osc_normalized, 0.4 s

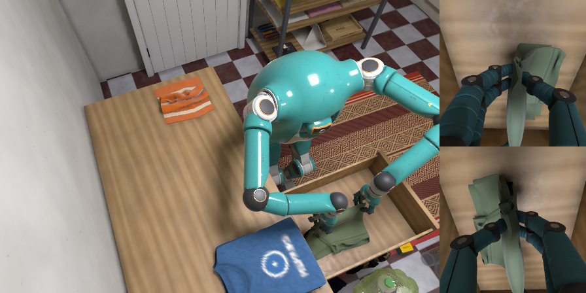R 469 -115 758, 2 -4 -100, -100 1 -2, 4, tips 0 -14 144, 12 7 147, -12 8 145. L 460 89 753, 0 -4 -100, 100 0 0, 6, tips 0 17 145, 12 -5 147, -12 -6 147. Base. Camera 709 -621 2103, -48 16 -86, 37 93 -2

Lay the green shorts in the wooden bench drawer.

[-0.141, 0.001, -0.162, -0.013, 0.042, -0.001, 1.00, 0.000, 0.000, 0.000, 0.000, 0.000, 0.000, 0.000, 0.000, 0.000, -0.146, -0.005, -0.161, -0.001, 0.045, 0.009, 1.00, 0.000, 0.000, 0.000, 0.000, 0.000, 0.000, 0.000, 0.000, 0.000, 0.000, 0.000, 0.000]
